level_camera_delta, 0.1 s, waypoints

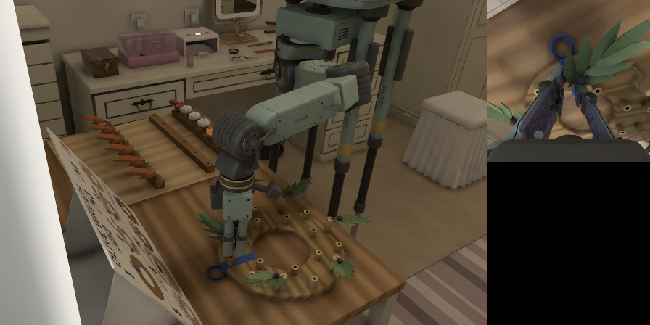R 11 604 669, 1 100 0, -13 0 99, 13. Base. Camera 672, 3 52 85, 100 -5 0

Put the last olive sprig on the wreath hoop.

R500509500500499500487 B500500500
